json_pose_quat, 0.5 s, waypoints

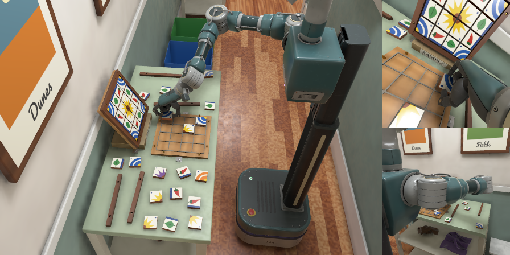R 560 49 34, 0 14 -99, 100 2 0, 24, tips 16 20 107, 16 74 107, 7 45 62, -10 42 56, -22 42 51. Base. Camera 349 1054 1105, 7 -66 -74, -99 -10 0
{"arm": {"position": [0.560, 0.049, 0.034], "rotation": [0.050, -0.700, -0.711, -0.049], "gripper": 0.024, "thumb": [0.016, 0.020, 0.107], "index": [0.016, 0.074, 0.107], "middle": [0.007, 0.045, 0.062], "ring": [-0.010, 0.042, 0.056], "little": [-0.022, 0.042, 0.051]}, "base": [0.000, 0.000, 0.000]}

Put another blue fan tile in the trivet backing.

{"arm": {"position": [0.564, 0.047, 0.017], "rotation": [-0.041, -0.697, -0.711, -0.084], "gripper": 0.009, "thumb": [0.017, 0.030, 0.104], "index": [0.018, 0.064, 0.105], "middle": [0.007, 0.045, 0.063], "little": [-0.021, 0.042, 0.051]}}
